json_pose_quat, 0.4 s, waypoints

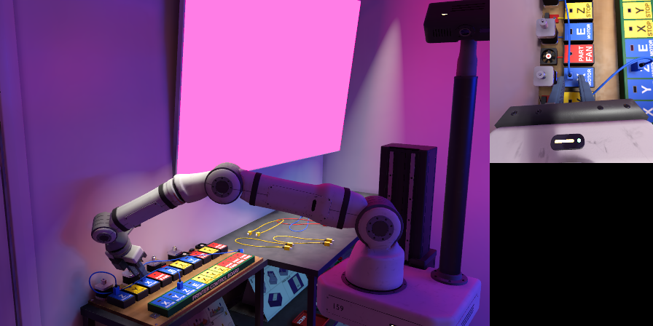R 312 -655 72, -57 -10 -82, -20 98 1, 25. Base. Camera 1124 431 654, -76 -62 -18, -63 78 0
{"arm": {"position": [0.312, -0.655, 0.072], "rotation": [0.302, 0.097, -0.948, 0.024], "gripper": 0.025}, "base": [0.000, 0.000, 0.000]}

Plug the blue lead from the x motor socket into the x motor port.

{"arm": {"position": [0.317, -0.633, 0.136], "rotation": [0.351, 0.222, -0.910, -0.004], "gripper": 0.029}}
